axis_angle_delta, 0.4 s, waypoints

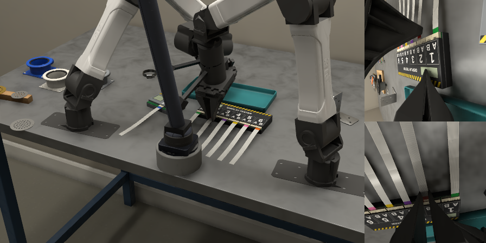R 179 -7 24, 26 -3 -96, 13 99 0, 10. L 255 10 27, -53 -67 -51, 32 40 -86, 0. Camera -841 -388 647, 79 35 -50, 40 -92 -2

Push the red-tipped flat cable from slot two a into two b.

right position: 0.6 -0.3 0.0; rotation: -0.57 -0.64 0.52 1.0; gripper: 0.0
left position: 0.1 0.0 0.0; rotation: -0.19 -0.83 -0.52 0.5
